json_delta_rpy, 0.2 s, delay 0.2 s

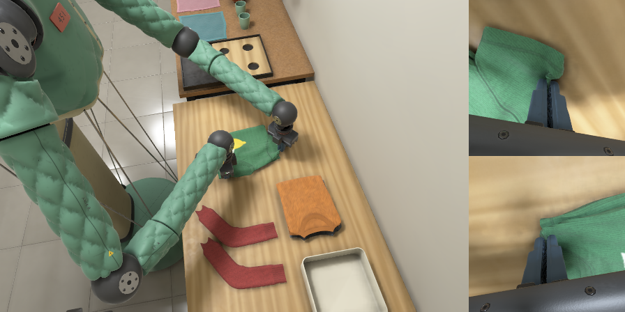R 483 -172 22, 0 1 -100, -9 100 1, 3. L 722 -86 14, 0 0 -100, 63 -78 0, 3. Base. Camera 486 -799 1073, 3 56 -83, 99 -16 -6

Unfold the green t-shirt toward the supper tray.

{"right": {"position": {"x": -0.3, "y": 0.8, "z": 1.2}, "grip": 0.00}, "left": {"position": {"x": 0.8, "y": 0.4, "z": 1.9}, "grip": 0.03}}
